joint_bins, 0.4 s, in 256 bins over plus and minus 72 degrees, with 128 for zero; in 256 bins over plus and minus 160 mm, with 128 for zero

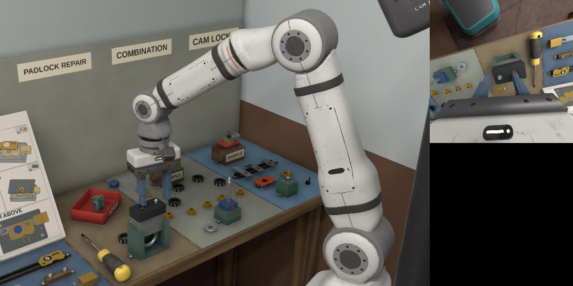R joints -6 16 110 0 55 -150, 525 49 137, -1 0 -100, 42 91 0, 48. Torso joints 424. Base. Camera -223 938 792, 50 -76 -41, -83 -56 3

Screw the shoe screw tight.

128 128 128 128 128 99 112 128 128 128 128
